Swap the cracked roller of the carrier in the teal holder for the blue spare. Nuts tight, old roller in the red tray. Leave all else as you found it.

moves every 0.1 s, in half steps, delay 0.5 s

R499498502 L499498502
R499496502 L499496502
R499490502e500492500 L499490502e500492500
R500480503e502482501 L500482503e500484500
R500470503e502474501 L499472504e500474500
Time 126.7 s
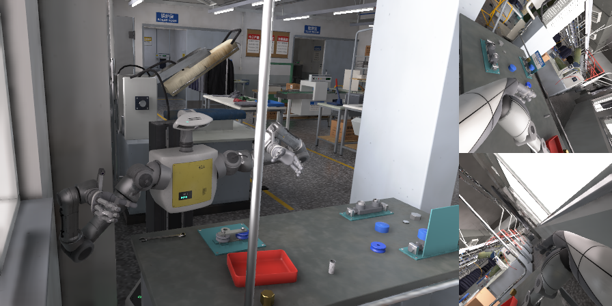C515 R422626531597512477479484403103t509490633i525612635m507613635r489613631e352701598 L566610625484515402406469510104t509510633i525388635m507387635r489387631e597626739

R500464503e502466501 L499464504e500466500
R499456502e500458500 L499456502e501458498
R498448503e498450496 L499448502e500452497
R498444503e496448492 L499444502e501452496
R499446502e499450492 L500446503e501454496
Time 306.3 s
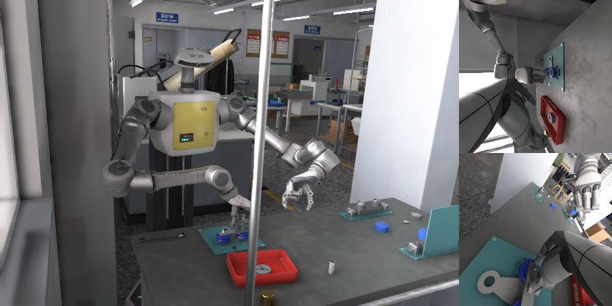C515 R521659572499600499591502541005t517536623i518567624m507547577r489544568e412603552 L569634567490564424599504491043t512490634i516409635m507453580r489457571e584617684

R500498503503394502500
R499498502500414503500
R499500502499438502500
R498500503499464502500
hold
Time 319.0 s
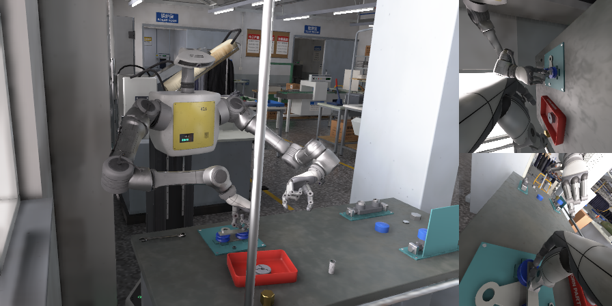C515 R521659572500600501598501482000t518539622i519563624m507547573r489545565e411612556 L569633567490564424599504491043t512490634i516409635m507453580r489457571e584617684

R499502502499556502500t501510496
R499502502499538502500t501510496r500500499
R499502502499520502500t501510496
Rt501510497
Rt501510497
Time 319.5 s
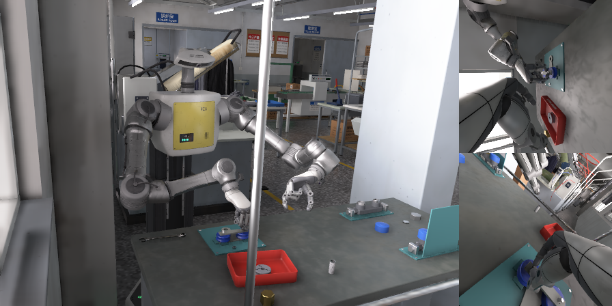C515 R521659572501600501559500419000t518540622i519563624m507548569r489546562e422627567 L569634567490564424599504491043t512490634i516409635m507453580r489457571e584617684

Rt500509497
R497498500500500500500t500509496
Rt500510496
Rt500510496
R499498502t500510496
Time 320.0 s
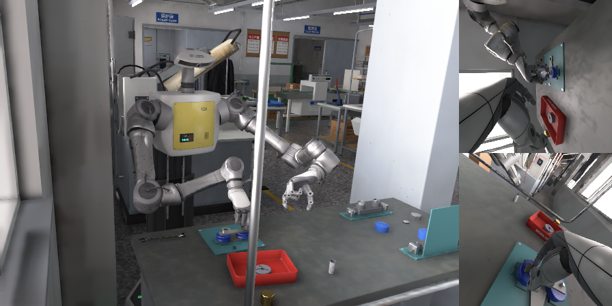C515 R521659572501600500532500405000t518540622i519563624m507548568r489547560e430632573 L569633567490564424599504491043t512490634i516409635m507453580r489457571e584617684

Rt500508497i501491496
R499500502500498500500t500503499i501496498
R499502502500496500500t500499500i500501500
R498502503502486501500
R498500503500472503500t500499500
R497498500500448500500t500498500i500501500
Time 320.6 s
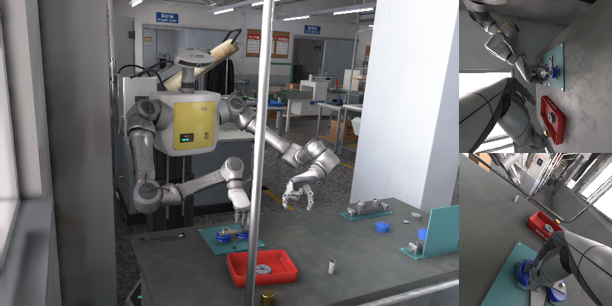C515 R521659572501600500532500405000t518540622i519563624m507548568r489547560e430632573 L569634567490564424599504491043t512490634i516409635m507453580r489457571e584617684

R496496499501426498500t500497500i500502500e435456450
R494496498501404498500i500503500
R496496499501388498500t500498500i500503500
R496496499503382500500i500501500m500499504r500498504e440402437
R497494498503380500500m500500506r500499506
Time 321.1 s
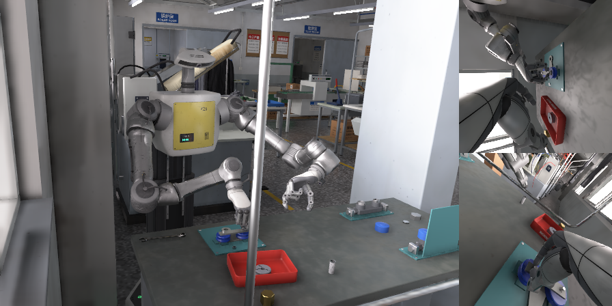C515 R522660572499600500551500414001t518538622i519564624m507548568r489547560e425629569 L569634567490564424599505491043t512490634i516409635m507453580r489457571e584617684

R500492497504386498500m500500506r500499506
R501494498504396498500i500499500m499500506r500499506
R498494499504404498500m499499505r500498505
R498494499504416498500m500500502
R499494502504432498500m500500502
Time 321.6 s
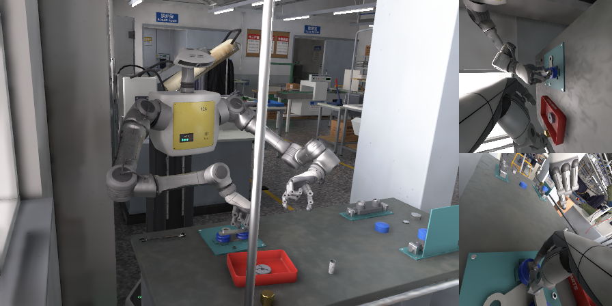C515 R521660572498600499599502484005t517536622i519567624m507547571r489545563e411614557 L569633567490564424599504491043t512490634i516409635m507453580r489457571e584617684

R499496504503452500500m500500502
R499496502502470501500
R499498502500486500500
R499500502500494500500r500500501
R497500500
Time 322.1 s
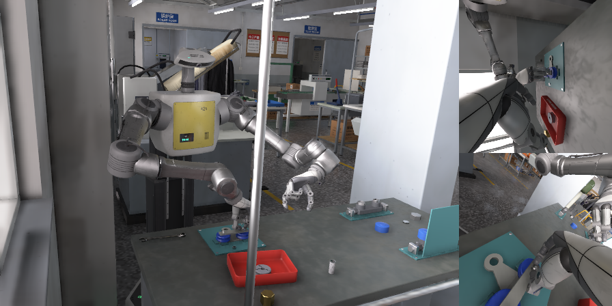C515 R521659572500600500573500568005t517535622i519567624m507547578r489543571e419588547 L569634567490564424599504491043t512490634i516409635m507453580r489457571e584616684

R497500500
hold
hold
hold
R499498502500502500500t500503500i500496499
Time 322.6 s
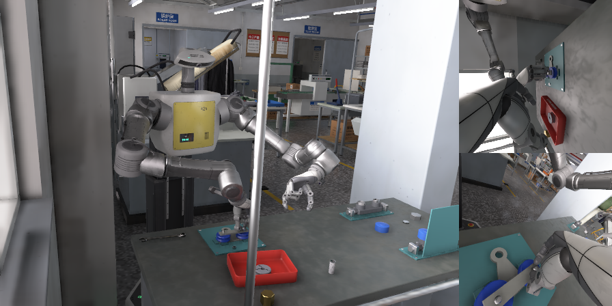C515 R521659572500600500562500578005t517535622i519567624m507547580r489543571e423588548 L569634567490564424599504491043t512490634i516409635m507453580r489457571e584616684

Rt501505500i500494499
R499498502500504500500
Rt501505500i500501500
R497500500500504500500t500501500i500499500
Rt500504498i501494497m500500499r500500498
R499500502500502500500m500500498
R499500502500504500500t500504499m500500497r500501497
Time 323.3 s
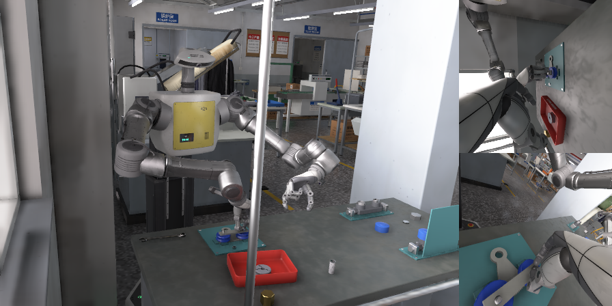C515 R521659572500600500564500577000t518539622i519563624m507547580r489543572e422588548 L569634567490564424599504491043t512490634i516409635m507453580r489457571e584616684

R499498502500510500500t500505499i501493498
R499498502500518500500t500506498i501493497m500500498r500501498
R499500502500530500500t500507498i501492497m500500498r500500498
R499500502498538499500t501508497i502492496
R497500500498542499500
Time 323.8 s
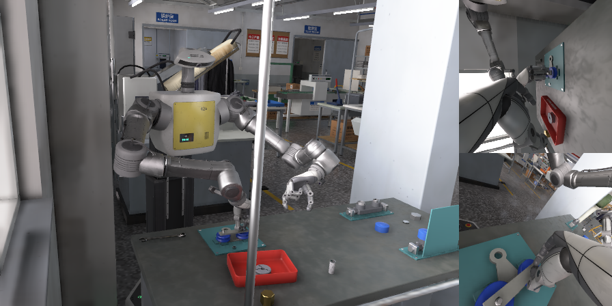C515 R521659572500600500566500575000t518540622i519563624m507547578r489543569e422588547 L569634567490564424599504491043t512490634i516409635m507453580r489457571e584616684

R497500500500544500500t501510496i502490495m500500498r500501499
R499500502500544500500
R499500502500544500500t501511496i501489494r500501498
R497500500498544499500t501512496i502488494m500501499
R497500500498544499500t501512495i502487493
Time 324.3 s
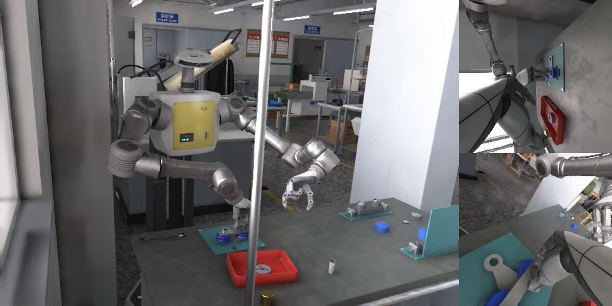C515 R521659572500600500584500555000t518540622i519563624m507547575r489544567e417589547 L569633567490564424599504491043t512490634i516409635m507453580r489457571e584616684

R497500500498542499500t501513495m500500499r500500499
R499500502500542500500t501514494i502485492m500500499
R499500502500544500500t501515494i503485492m500500498r500500499
R499500502498544499500t501515493i503484491r500500499
R499500502498542499500t502516493
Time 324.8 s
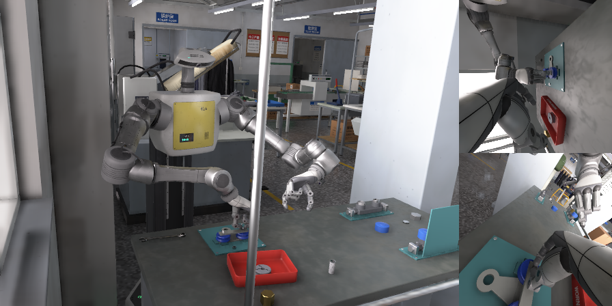C515 R521659572500600500597500522000t518540622i519563624m507548573r489545565e412595549 L569633567490564424599505491043t512490634i516409635m507453580r489457571e584616684

R499500502500542500500t502517493i504483491m500500499r500500499
R499500502500544500500t502518492i504482490
R499500502500544500500t502518492r500501499
R499500502499542502500t502519491i503481489m500501499r500501499
R499500502499542502500t502520491i504480488
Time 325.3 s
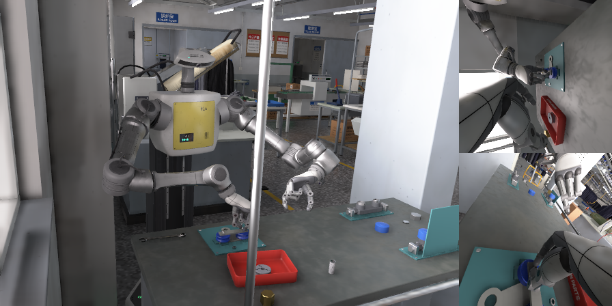C515 R521659572500600500599500483000t518540622i519563624m507548571r489545563e410607554 L569634567490564424599504491043t512490634i516409635m507453580r489457571e584616684

R499500502497542500500t502521490m500500499r500500499
R499500502497542500500t502521490m500500499e535526519
R499500502499544502500t502521490r500500499
R499500502500544500500t502521490m500500499
R499500502500542500500t503521490
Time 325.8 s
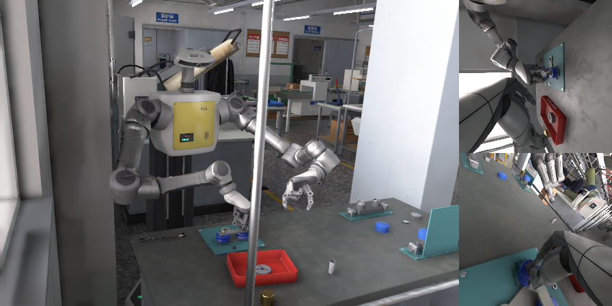C515 R521659572500600501585500447000t518540622i519562624m507548570r489546562e413617559 L569634567490564424599504491043t512490634i516409635m507453580r489457571e584616684

R499500502499542502500t503521490
R500500503499540502500t503521490e541516522
R500500503499536502500t503521490
R499500502500532500500t503521490
R499500502500530500500t503521490
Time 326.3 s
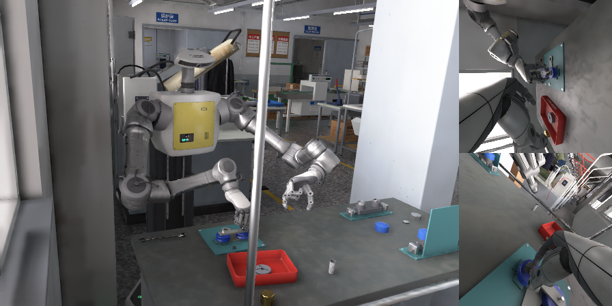C515 R521659572501600500558500419000t518540623i520562624m507548568r489546561e421625565 L569634567490564424599504491043t512490634i516409635m507453580r489457571e584617684

R499500502499528502500t503522490
R499500502499524502500t503522490
R497500500500518500500
R497500500500512500500
hold
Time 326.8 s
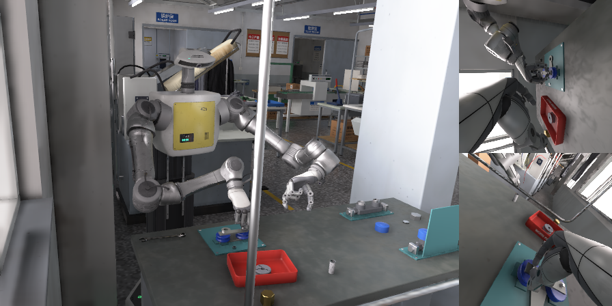C515 R521659572501600500527500404000t518539623i521562624m507548568r489546561e431631572 L569634567490564424599504491043t512490634i516409635m507453580r489457571e584617684

R497500500500504500500
hold
hold
Rt503517492i501484491
Rt501506498i500494498
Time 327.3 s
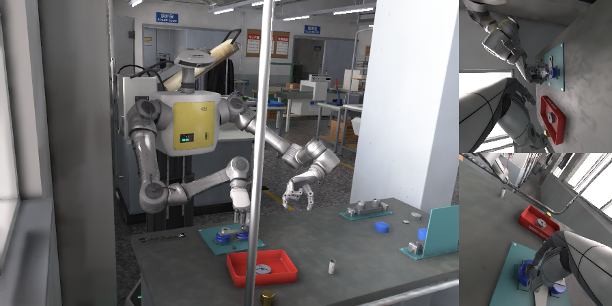C515 R521659572500600500513500401000t518539623i521562624m507548568r489546561e436633575 L569634567490564424599505491043t512490634i516409635m507453580r489457571e584617684

Rt500500499i501500500
Rt500499500i502502500
R494498498500500500500
R496498499t500498500i500503500
Rt500497500i500504500
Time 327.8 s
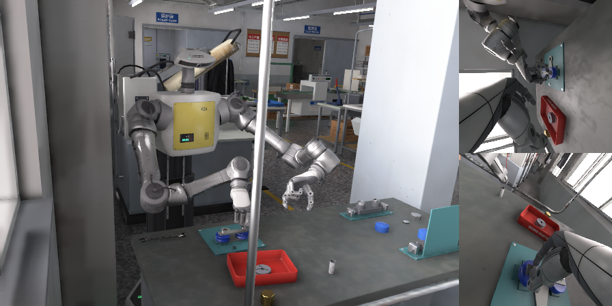C515 R522659572500600500512500401000t518539623i519562624m507548568r489546561e436633575 L569634567490564424599505491043t512490634i516409635m507453580r489457571e584617684

Rt499496500
Ri499502500m500499504r500499503
Rt500499499m500499506r500498506
Ri498500500m500500506r500497507
Rt500501500m500500507r500499506
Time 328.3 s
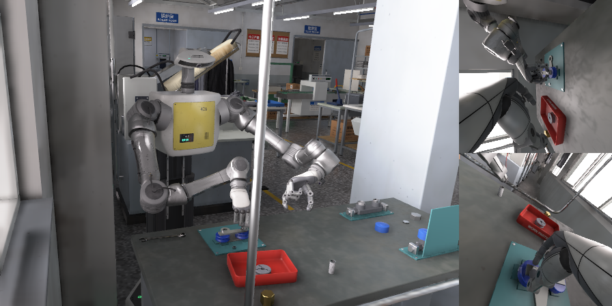C515 R521660572500600500512500401004t517536623i521565624m507548568r489546561e436633575 L569634567490564424599504491043t512490634i516409635m507453580r489457571e584617684

Rt500501500m500500506r500500504
R499496502r500500503
R499494502e503490492
R499488502m500500501e504474478
R496480499500498500500e502460464
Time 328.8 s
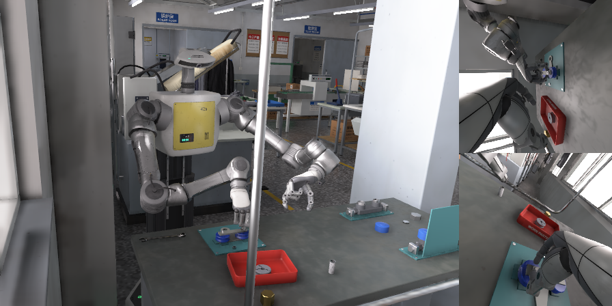C515 R521659572500600500512500401006t517534622i519567624m507547575r489543568e436633575 L569634567490564424599505491043t512490634i516409635m507453580r489457571e584617684

R493472492500486500500e490458460
R492468487500468500500e472462458
R489476474502442501500e439456448
R485490466502422501500e411448442
R485498461501410498500e395440443
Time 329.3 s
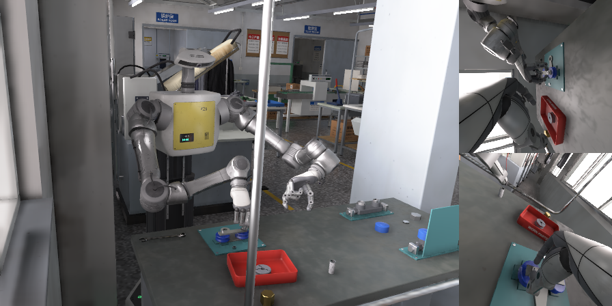C515 R521657572500600500512500401006t517535622i518567624m507547580r489543571e436628572 L569634567490564424599505491043t512490634i516409635m507453580r489457571e584617684

R483498459501408498500e396434451
R483498459501408498500e410430459
R485498461504408498500e425422463
R485498461504408498500e448414466
R485496461504408498500
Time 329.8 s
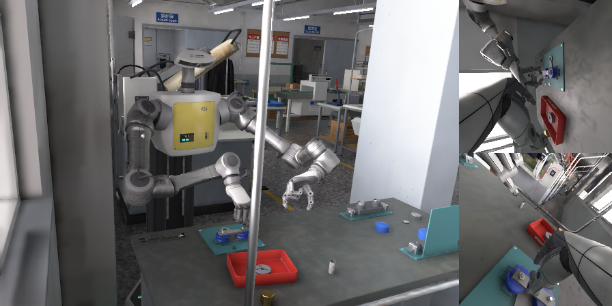C515 R519653565499600499562500421006t517535622i518567624m507547580r489543571e420616559 L569634567490564424599505491043t512490634i516409635m507453580r489457571e584617684

R486496462501412498500
R487496460502418497500
R491504468502434497500
R495516481501454498500
R498522493500474500500
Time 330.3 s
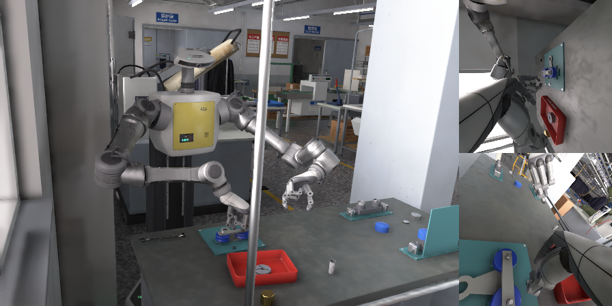C515 R516654556498600500599502485006t517535622i518567624m507547580r489543571e404600550 L569633567490564424599504491043t512490634i516409635m507453580r489457571e584617684

R498516499
R499510502
hold
hold
hold
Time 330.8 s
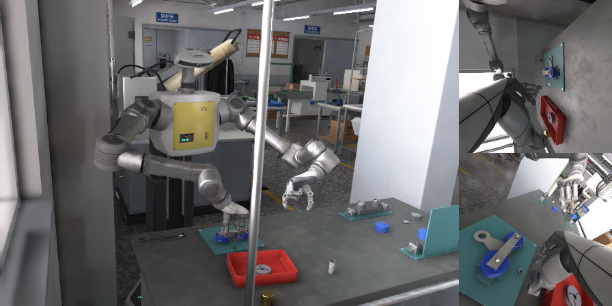C515 R514656548500600500591500542006t517535622i518567624m507547580r489543571e407583546 L569634567490564424599504491043t512490634i516409635m507453580r489457571e584617684

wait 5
R498504509
R498510513
R495516516
R495522516
R496526515
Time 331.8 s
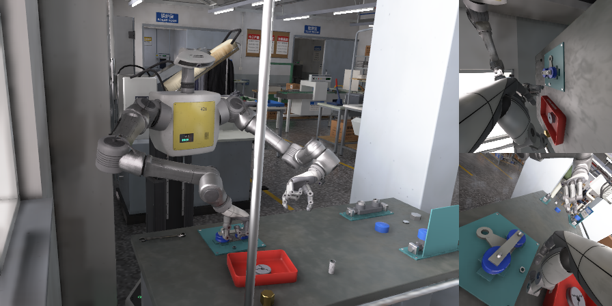C515 R514658548500600500590500544006t517535622i518567624m507547580r489543571e408585546 L569634567490564424599504491043t512490634i516409635m507453580r489457571e584617684

R498526509
R499524504
R499520502
R497512500
R499506502
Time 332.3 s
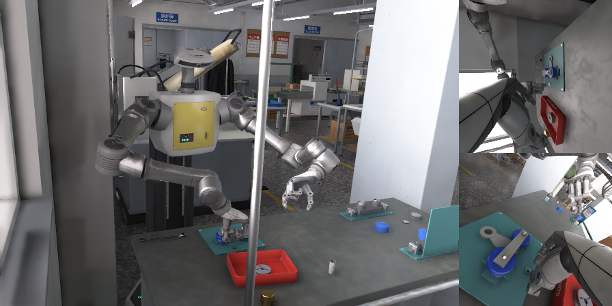C515 R513663551500600500590500544006t517535622i518567624m507547580r489543571e408588547 L569633567490564424599504491043t512490634i516409635m507453580r489457571e584617684

R499502502
hold
hold
hold
hold
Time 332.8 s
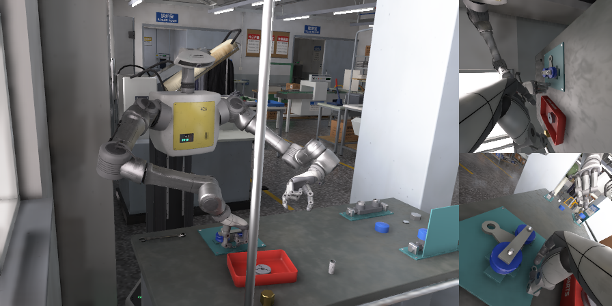C515 R513668552500600500590500544006t517535622i518567624m507547580r489543571e408591548 L569634567490564424599504491043t512490634i516409635m507453580r489457571e584617684

Rt500504500i500496500
Rt501505500i500495500
Rt501505500i501495500
Rt501505500i501495500
Rt500502499i500498499
Rt500504498i500495497m500500498r500500498
Rt500504498m500500496r500500497
Rt500506498i501494497r500500497
